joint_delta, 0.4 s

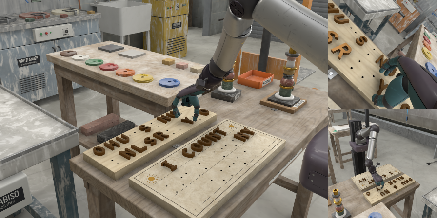R joints -6 66 -32 80 98 39 -101, 671 -84 68, -1 0 -100, 95 30 -1, 55, tips 15 11 124, 24 81 125, 6 82 125, -10 40 66, -21 39 59. Torso joints 766. Base. Camera -52 713 601, 66 -62 -43, -68 -73 1

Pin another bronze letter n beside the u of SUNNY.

R485583474313411495689501t500500500i500500500m500500500l500500500 B500500500
